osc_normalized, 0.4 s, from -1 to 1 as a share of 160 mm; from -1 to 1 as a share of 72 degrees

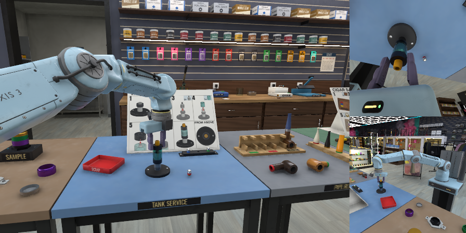R 682 -349 102, 0 1 -100, 53 -85 0, 40. Camera -24 -281 348, 97 -16 -20, -16 -99 1

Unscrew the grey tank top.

[-0.095, -0.011, -0.004, 0.004, 0.002, -0.664, -0.12]
